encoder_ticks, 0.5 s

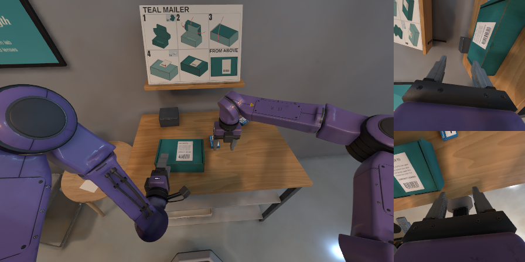R joints 108 40 72 99 73 98 31, 511 -150 176, 1 0 -100, -8 -100 0, 60. L joints 128 -1 32 140 -20 116 31, 453 86 174, 98 -9 -17, -17 2 -98, 60. Torso joints 644. Base. Head -5 45. Camera 131 -7 663, 70 -6 -71, -8 -100 0
3282,2500,2863,3176,2880,3159,2402,60,3506,2032,2407,3642,1824,3368,2403,60,644,0,0,2048,1994,2562

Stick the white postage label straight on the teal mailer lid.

3309,2574,2840,3213,2873,3175,2355,60,3506,2032,2407,3642,1824,3368,2403,60,644,0,0,2048,1996,2562
